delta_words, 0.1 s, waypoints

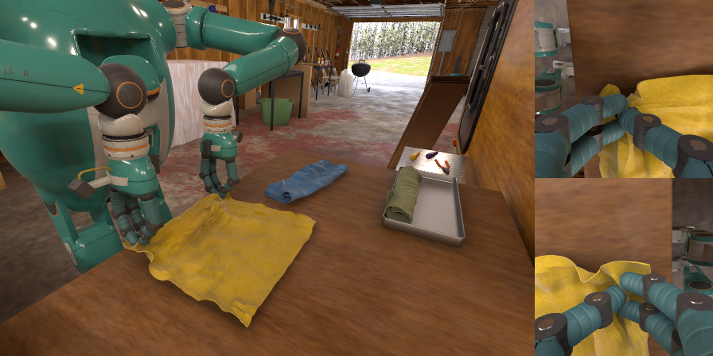R -202 293 399, -1 100 1, -84 -2 54, 0, tips 0 -6 145, 12 5 146, -12 1 145. L -98 307 595, 1 100 -1, 85 -1 -53, 0, tips 0 5 145, 12 -6 146, -12 -5 145. Base. Camera 1138, 1 41 91, 100 -3 0

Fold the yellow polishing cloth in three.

R right 0 tipaway 0 open 1t500528482i500477487m500481489 L right 1 up 7 near 1 tipaway 0t500472482i500522488m500520489 B500500500
